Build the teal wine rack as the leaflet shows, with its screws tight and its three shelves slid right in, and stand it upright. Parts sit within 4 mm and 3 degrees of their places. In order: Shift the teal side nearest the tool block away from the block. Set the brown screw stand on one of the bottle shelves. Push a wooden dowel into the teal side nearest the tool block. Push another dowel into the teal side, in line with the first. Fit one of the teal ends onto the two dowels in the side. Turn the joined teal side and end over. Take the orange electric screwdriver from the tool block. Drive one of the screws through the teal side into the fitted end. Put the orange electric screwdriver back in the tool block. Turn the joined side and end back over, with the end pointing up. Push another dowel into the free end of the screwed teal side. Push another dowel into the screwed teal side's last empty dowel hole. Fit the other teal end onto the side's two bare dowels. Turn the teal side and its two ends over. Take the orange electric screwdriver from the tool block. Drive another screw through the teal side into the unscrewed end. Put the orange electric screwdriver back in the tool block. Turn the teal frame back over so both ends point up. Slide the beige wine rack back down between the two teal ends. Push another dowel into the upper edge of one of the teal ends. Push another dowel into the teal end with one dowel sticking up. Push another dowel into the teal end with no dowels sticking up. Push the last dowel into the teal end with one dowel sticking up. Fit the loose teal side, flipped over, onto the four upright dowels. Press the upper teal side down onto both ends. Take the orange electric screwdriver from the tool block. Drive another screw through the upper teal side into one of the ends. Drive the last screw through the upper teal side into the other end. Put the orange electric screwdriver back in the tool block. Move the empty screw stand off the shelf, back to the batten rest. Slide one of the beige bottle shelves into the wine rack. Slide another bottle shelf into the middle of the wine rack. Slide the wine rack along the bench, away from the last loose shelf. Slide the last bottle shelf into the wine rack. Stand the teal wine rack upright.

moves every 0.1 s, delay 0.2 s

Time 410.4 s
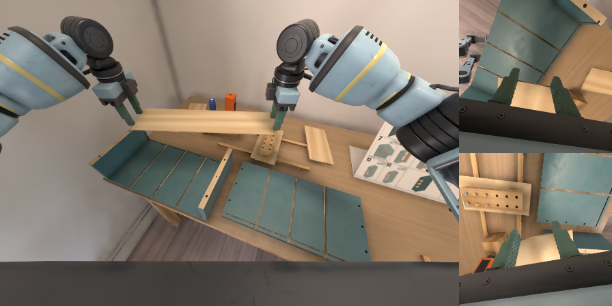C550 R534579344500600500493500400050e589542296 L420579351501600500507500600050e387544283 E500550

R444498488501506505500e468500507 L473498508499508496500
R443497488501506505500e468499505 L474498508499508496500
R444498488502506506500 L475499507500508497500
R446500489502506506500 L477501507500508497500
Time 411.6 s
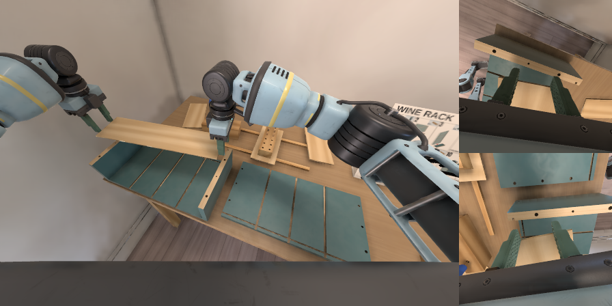C550 R497599334499600499478499403050e566553299 L386598358500600500522500597050e386550281 E500550

R488506501 L515509499
hold
hold
hold
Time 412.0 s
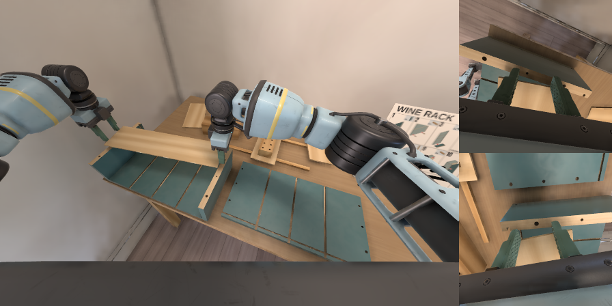C550 R497607334499600499478499403050e566555299 L386605358500600500522500598050e386552281 E500550

R490498501 L514501501
R493500501502500505500 L513504502
R495503502502500504500 L513508503499502495500
R497507503 L512512505
R497510504 L512514505499502496500
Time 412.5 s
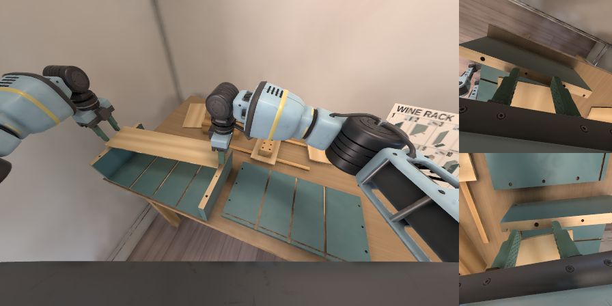C550 R497607334498600500478500403050e567556298 L387606359501600500523500597050e387553282 E500550

R497510503501500502500 L511513504
R496507502 L510509502
R496506501 L509506501500502497500
R496507501
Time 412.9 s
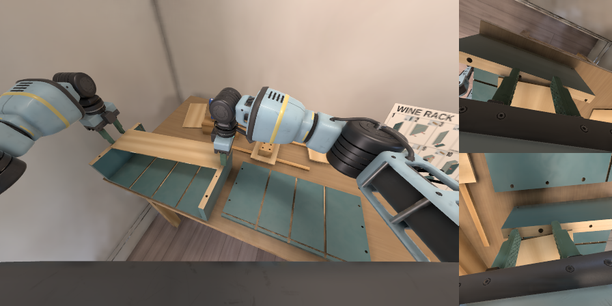C550 R498611335498600501477500403049e567558298 L388612360503600499523500597050e390555284 E500550

L508505501499502497500
hold
hold
R497507501 L507505502
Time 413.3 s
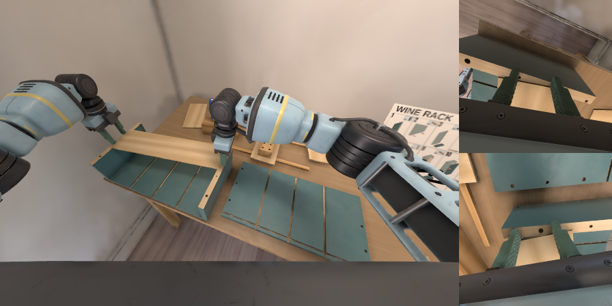C550 R498611335498600501477500403049e567558299 L388612361503600499523500597050e391555285 E500550

R499506500 L505504502
R503506499 L502504503
R506505498 L498503503
R508503498 L496501503
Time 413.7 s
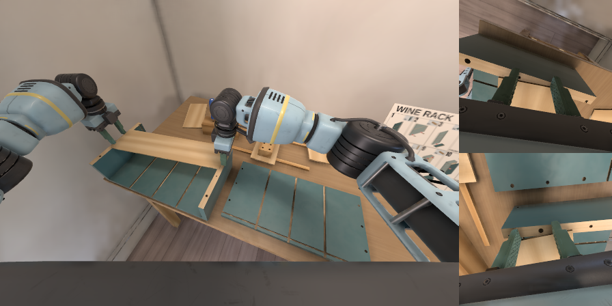C550 R499611335497600501477501403049e568558298 L388612361504600498524501597050e392555285 E500550

R508501499 L494498502
R506494500 L495492502
R504485501 L498483501
R502475500 L500475500
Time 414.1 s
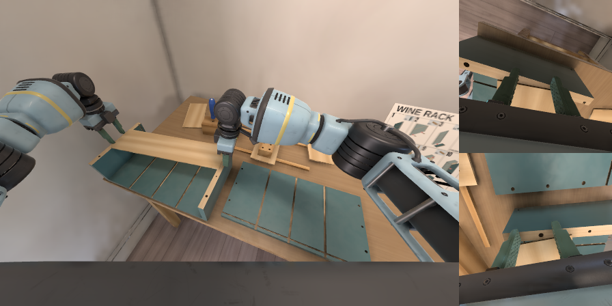C550 R501610334496600501477500403050e571558298 L386611361505600498525500597050e393554285 E500550

R501472499 L500472500
R500476500 L500476500
R500484501 L499484500
R500492501 L499493500
